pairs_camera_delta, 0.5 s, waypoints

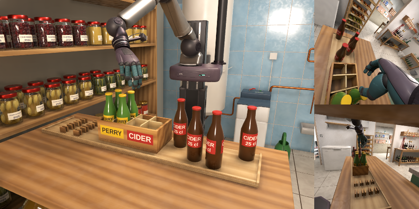R -89 -75 843, 1 96 27, 48 24 -85, 40, tips 15 19 124, 24 74 125, 6 74 125, -10 41 64, -21 39 58. Camera 410, 0 -96 -28

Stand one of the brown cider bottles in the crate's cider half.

position x=+174 y=+32 z=-24 rotation rx=+0.3 ry=-0.1 rz=+0.4 thumb thumb_x=+0 thumb_y=+0 thumb_z=+0 index index_x=+0 index_y=+0 index_z=+0 middle middle_x=+1 middle_y=+0 middle_z=+0 ring ring_x=+0 ring_y=-1 ring_z=+2 little little_x=+0 little_y=+0 little_z=+1
